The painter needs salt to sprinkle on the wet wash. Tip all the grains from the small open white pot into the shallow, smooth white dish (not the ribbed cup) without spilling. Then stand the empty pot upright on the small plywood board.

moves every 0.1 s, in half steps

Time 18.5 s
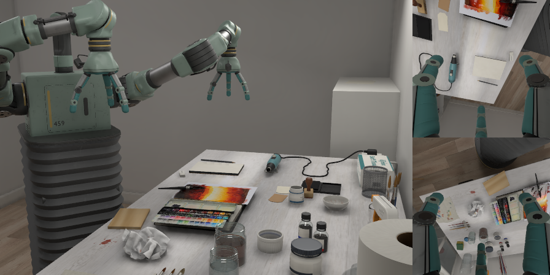C512 R428546565500600500589500545142t500418647i571541647m429541647e360503557 L521556692500600500411500455142t500582647i571459647m429459647e495514631

R496498500 L496496500i498501500m502501500
Li495503501m505503501
Li482510505m518510505
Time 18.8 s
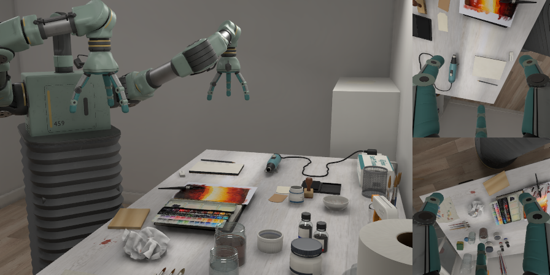C512 R428546565500600500589500545142t500418647i571541647m429541647e360503557 L521556692500600500411500455142t500582647i569460647m431460647e494514631

Li482510505m518510505
L498498502i482510504m518510504
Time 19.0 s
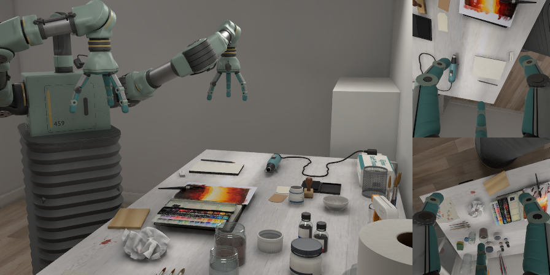C512 R428546565500600500589500545142t500418647i571541647m429541647e360503557 L521556692500600500411500455127t500582647i557467650m443467650e494514631

Li482510502m518510502
Li482510501m518511501
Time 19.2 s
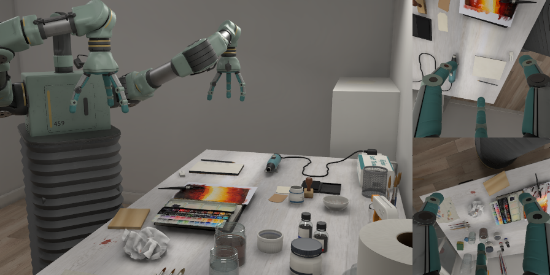C512 R428546565500600500589500545142t500418647i571541647m429541647e360503557 L521556692500600500411500455112t500582647i548472652m452472652e495514631

Li482510499m518510499
Li483510498m517510498
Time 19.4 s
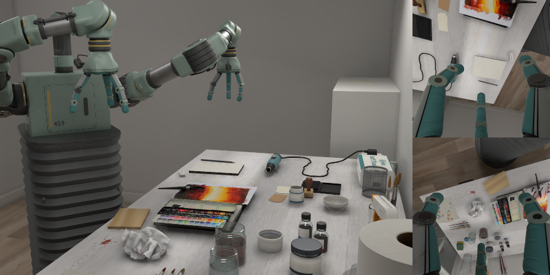C512 R428546565500600500589500545142t500418647i571541647m429541647e360503557 L521556692500600500411500455095t500582647i537478652m463479652e495515631

Li484510497m516509497
Li486508498m514508498
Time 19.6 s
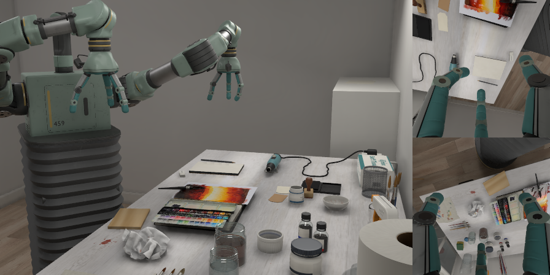C512 R428546565500600500589500545142t500418647i571541647m429541647e360503557 L521556692500600500411500455080t500582647i527484651m473484651e495515631

Li488507498m512507498
Li488507497m512507497
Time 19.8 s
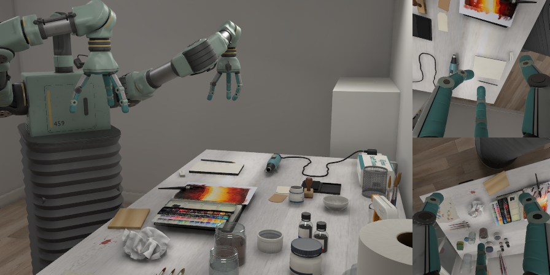C512 R428546565500600500589500545142t500418647i571541647m429541647e360503557 L521556692500600500411500455068t500582647i519489650m481489650e495515631

Li489506497m511506497
hold
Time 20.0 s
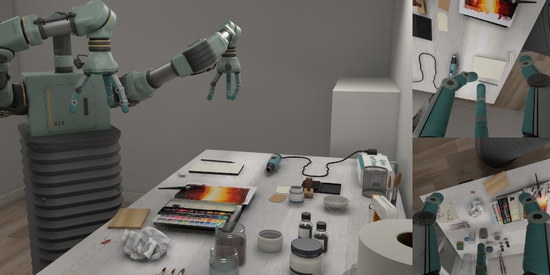C512 R428546565500600500589500545142t500418647i571541647m429541647e360503557 L521556692500600500411500455058t500582647i512493648m488493648e495515631

hold
L496496500
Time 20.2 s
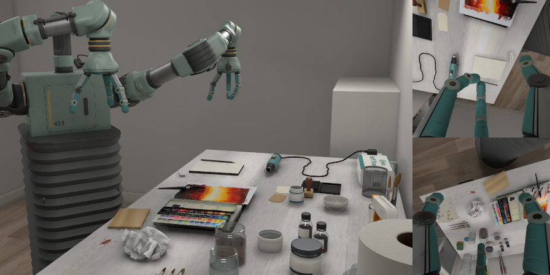C512 R428546565500600500589500545142t500418647i571541647m429541647e360503557 L521556692500600500411500455052t500582647i509495647m491495647e495515631

L494494501
hold
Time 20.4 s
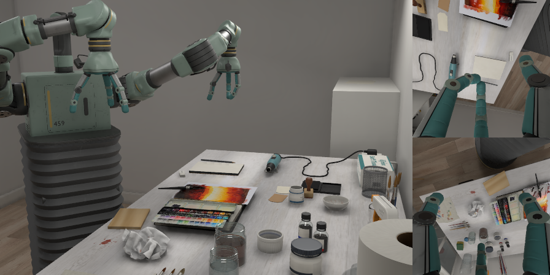C512 R428546565500600500589500545142t500418647i571541647m429541647e360503557 L521556692500600500411500455052t500582647i508495647m492495647e495514631

L494494503
hold
hold
